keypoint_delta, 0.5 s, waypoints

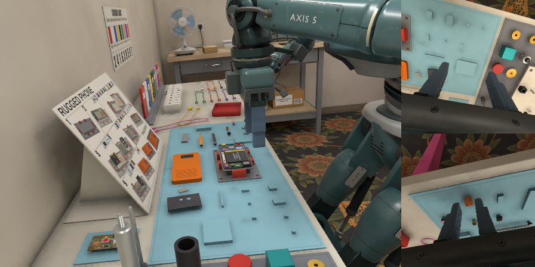R 139 378 1099, -38 93 -3, 6 0 -100, 23. L 78 209 535, 0 100 0, 3 0 -100, 62. Base. Camera 408, -3 35 94, 100 9 0

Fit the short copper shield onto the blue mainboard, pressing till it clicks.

R518513500466484500466484500 L500500500 B500500500
